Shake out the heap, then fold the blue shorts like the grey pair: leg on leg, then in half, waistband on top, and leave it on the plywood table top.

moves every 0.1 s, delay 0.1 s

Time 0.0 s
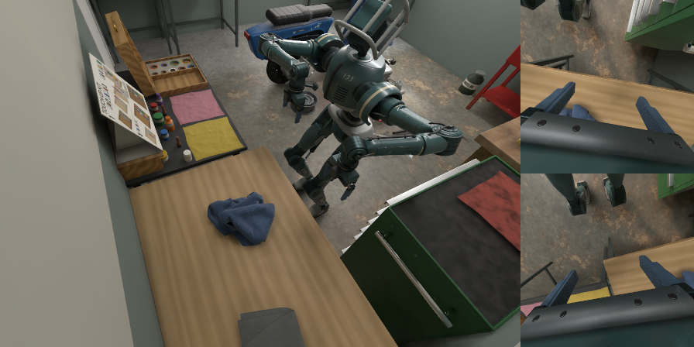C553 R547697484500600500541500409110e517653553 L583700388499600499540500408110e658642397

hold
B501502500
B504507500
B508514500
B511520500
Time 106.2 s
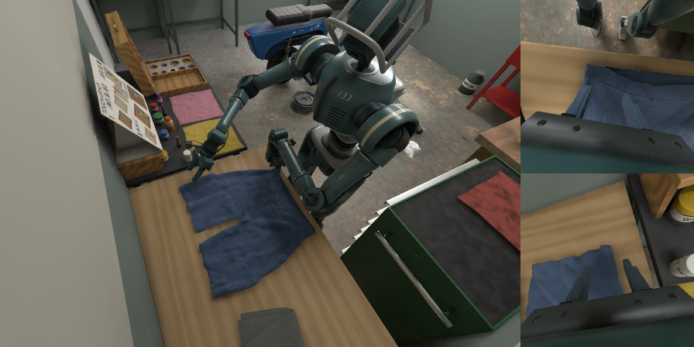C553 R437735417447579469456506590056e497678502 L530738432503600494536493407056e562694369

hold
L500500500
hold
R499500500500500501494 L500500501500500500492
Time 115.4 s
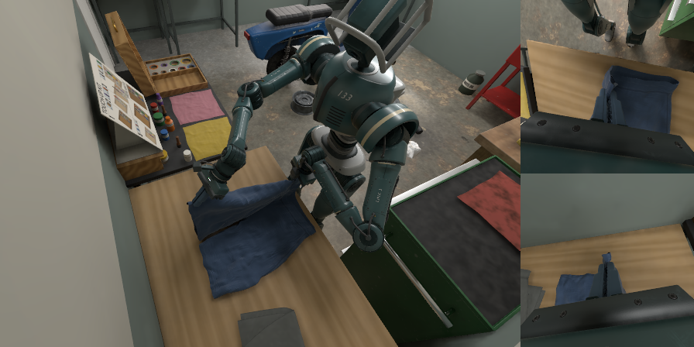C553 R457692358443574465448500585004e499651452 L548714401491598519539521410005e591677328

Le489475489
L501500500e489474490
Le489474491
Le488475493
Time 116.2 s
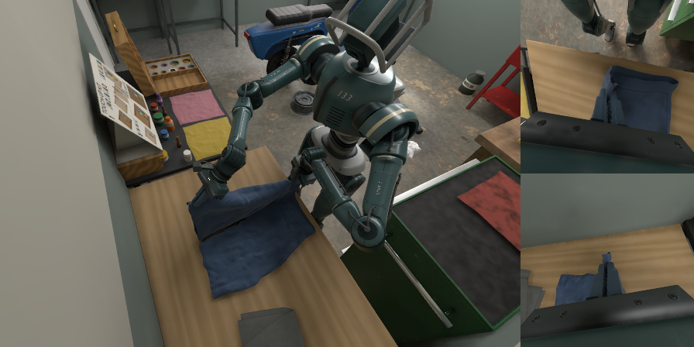C553 R457692358443574465448500585004e499651452 L548714401491598519539521410005e582657321

hold
hold
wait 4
R499500501
R498500502 L500500501 B500500502
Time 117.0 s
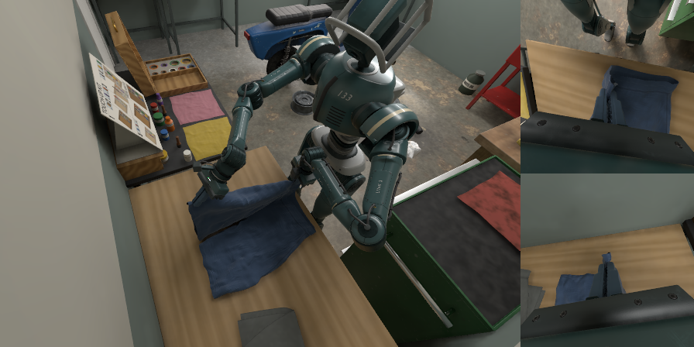C553 R457692358443574465448500585004e499651452 L548714401491598519539521410005e581655321

R497500504 L499500502 B500500504
R497500505500501500500 L498500502500501500500 B500500506
R496500507500502500500 L497499502 B500500507
R495500509500502500500 L497499503500502500500 B500500509
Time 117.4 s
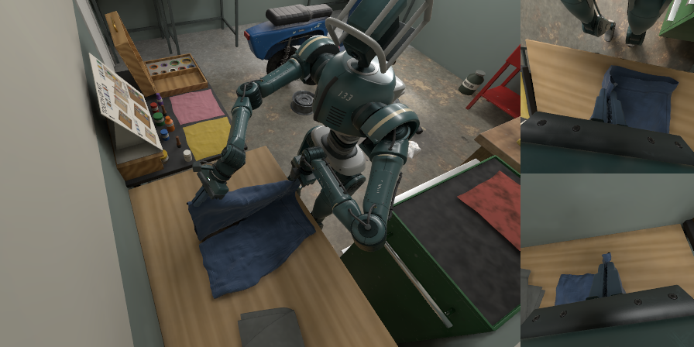C553 R457692358443574465448500585004e498651452 L548714401491598519539521410005e582656321

R493500511500502500500 L497500504500502500500 B500500511
R492500512500502500500 L496500504501503500500 B500500513
R492500514500503500500 L495500505501503500500 B500500514
R491500515500503500500 L495500505500503500500 B500500515
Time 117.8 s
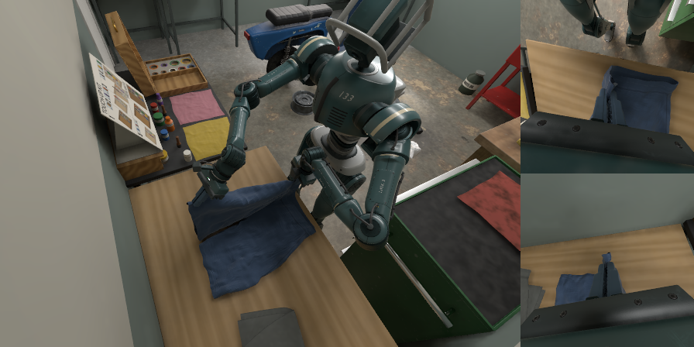C553 R457692358443574465448500585004e496652453 L548714401491598519539521410005e583656321

R490500515500503500500 L495500505500503500500 B500500515
R490500516500503500500 L495500505500503500500 B500500516
R490500517500503500500 L495500506500503500500 B500500517
R490500517500504500500 L494499506500504500500 B500500518
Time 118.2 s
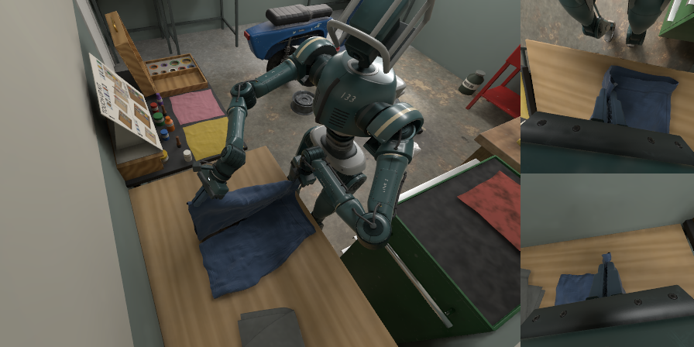C553 R457692358443574465447500585004e493652453 L548714401492598519539521410005e585656323

R490500517500504500500 L494499506500504500500 B500500518
R489500517500503500500 L494500506500503500500 B500500518
R489500517500503500500 L495500506501503500500 B500500518
R490500517500504500500 L495500506501504500500 B500500518
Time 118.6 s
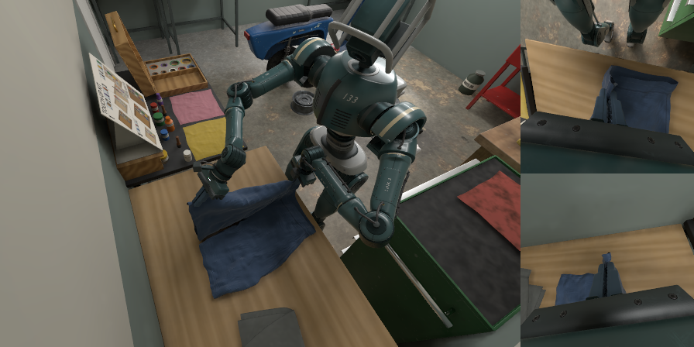C553 R457692357443574465447500585004e489653453 L548714401492598519540521410005e587657324

R491500516500504500500 L495500505500504500500 B500500517
R491500515500503500500 L495500505500503500500 B500500515
R491500514500503500500 L495500505500502500500 B500500514
R491500513 L496500505500502501500 B500500514
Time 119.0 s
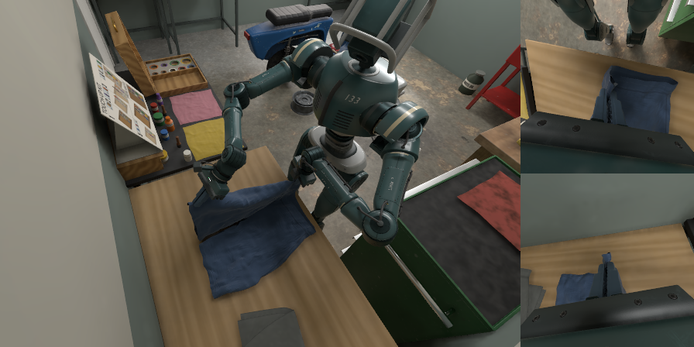C553 R458692357443574465448500585004e486653453 L548714401492598519539521410005e590657325

R493499511500502500500 L497500504500503501500 B500500513
R494499510500502500500 L497500503 B500500511
R495500508500502501500 L497500503500502500500 B500500509
R495500507 L497500502 B500500507
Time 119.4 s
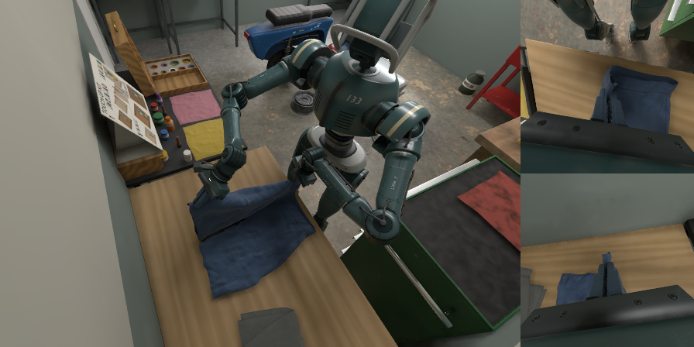C553 R458692357443574464447500585004e484653452 L549714401491598519540521411005e592658326

R496500506500501500500 L498500502501501500500 B500500505
B500500504
R499500502
hold
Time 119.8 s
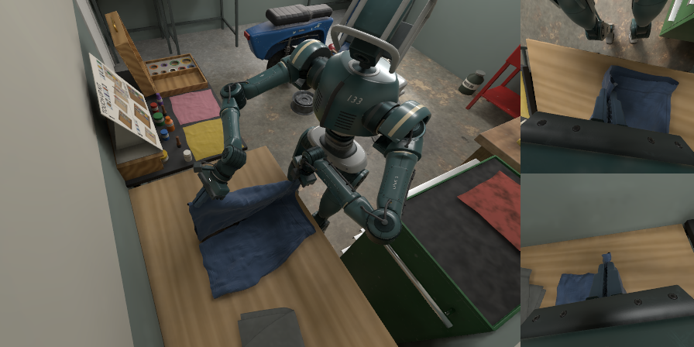C553 R458692357443574464447500585004e483653452 L548714401491598519540521411005e593658326

hold
hold
hold
hold
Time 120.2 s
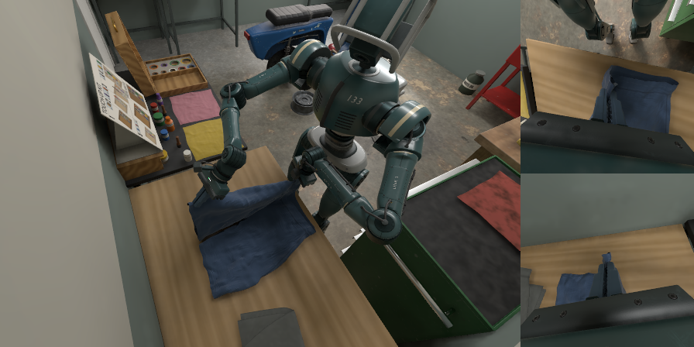C553 R458692357443574464447500585004e483653453 L549714400491598519540521411005e594658326

hold
hold
hold
hold
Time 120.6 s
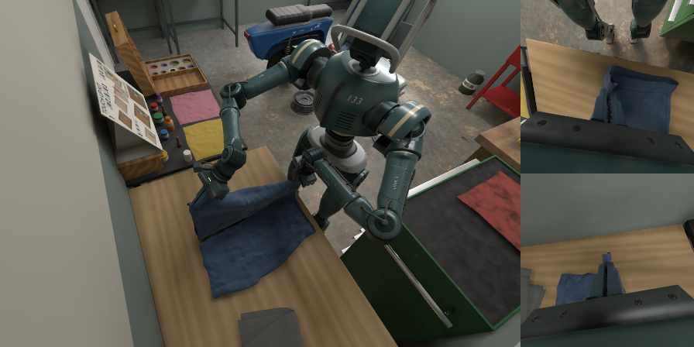C553 R458692357443574464447500585004e483653453 L549714400491598519540521411005e594658326

hold
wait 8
R499500500 L499500500
R497500499 L497500499 B497501500
R494500498 L494500498 B494502500
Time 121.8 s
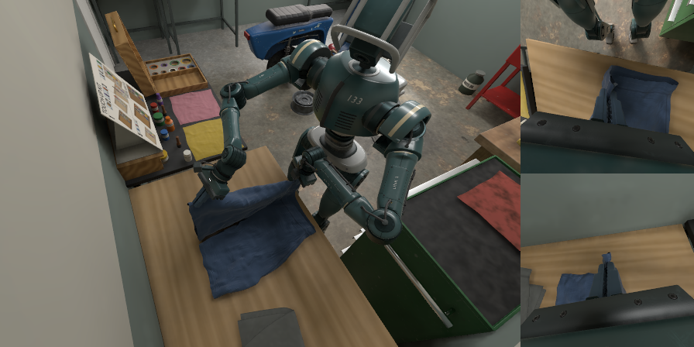C553 R458692357443574464447500585004e483653453 L548714400491598519540521411005e594658326

R493499498 L493499498 B492503500
R493498498 L493499498 B492503500
R495500498 B495502500
R497500500 L497500500 B498501501
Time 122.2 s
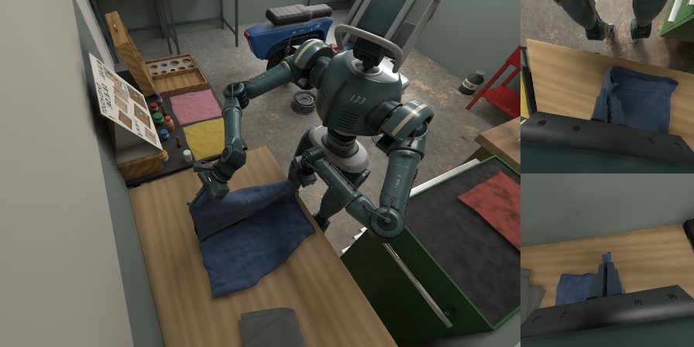C553 R458692357443574464447500585004e486653453 L549714400491598519540521411005e596657328

R497501504500501500500 L498500501500501500500 B500500503
R495501508 L497500503 B500500507
R494500511500502500500 L497500504500502500500 B500500511
R492499513500503500500 L496500505500503500500 B500500514
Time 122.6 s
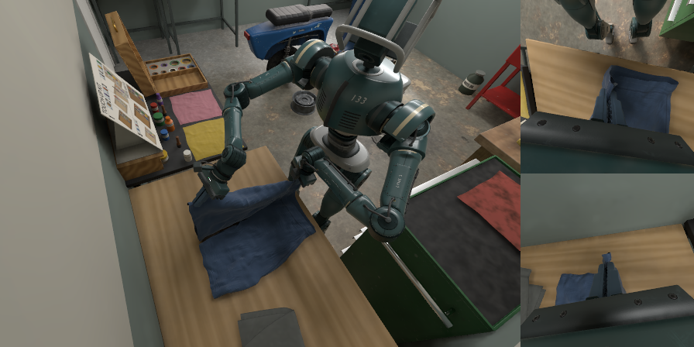C553 R458692357443574464447500585004e486653453 L548714401491598519540521411005e596657328

R491500515500503500500 L495500505501503500500 B500500515
R490500516500503500500 L495500506501503500500 B500500516
R490500516500503500500 L495500506500503500500 B500500515
R491499514500503500500 L495500505500503500500 B500500514
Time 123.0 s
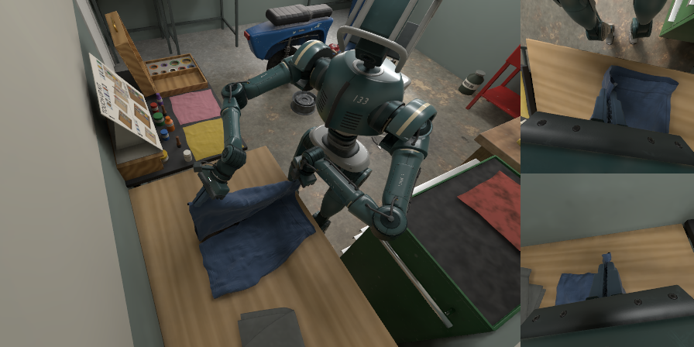C553 R458692357443574464447500585004e484653453 L549714400491598520540522411005e598658329

R493500511500503500500 L496500504 B500500512
R495500508 L497499503500502501500 B500500509
R498500504
hold
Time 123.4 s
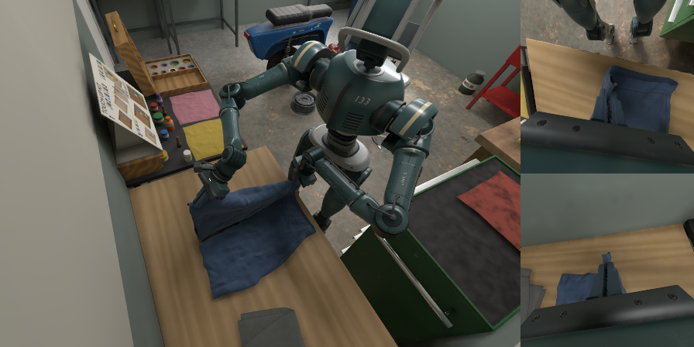C553 R458692357443574464447500585004e482654452 L549714400491598519540521411005e600658331

hold
hold
hold
hold
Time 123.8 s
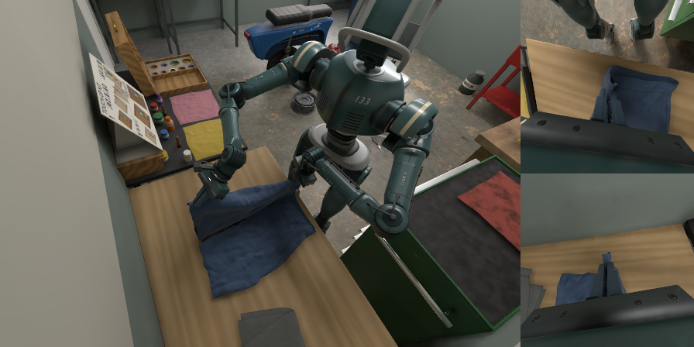C553 R458692357443574464447500585004e482654453 L549714400491598519539521411005e600658331

hold
hold
hold
hold
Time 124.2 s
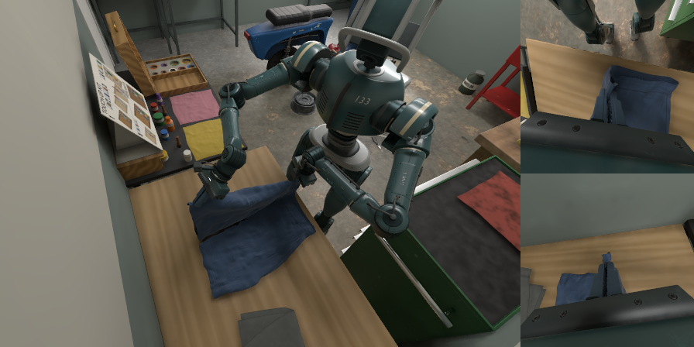C553 R458692357443574464447500585004e482654453 L549714400491598519539521411005e600658331

hold
hold
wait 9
R500499500 L500499500
Re499503500 Le499503499
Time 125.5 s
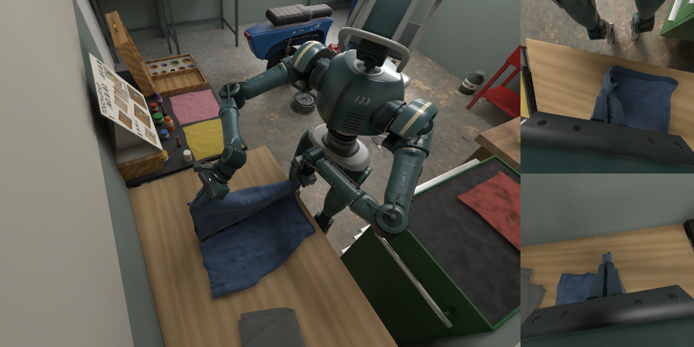C553 R458692357443574464447500585004e482654453 L549714400491598519540521411005e600658331

Re499506500 Le499505499
Re499507500 Le498506499
Re499506499 Le498506498
Re498509499 Le498508498
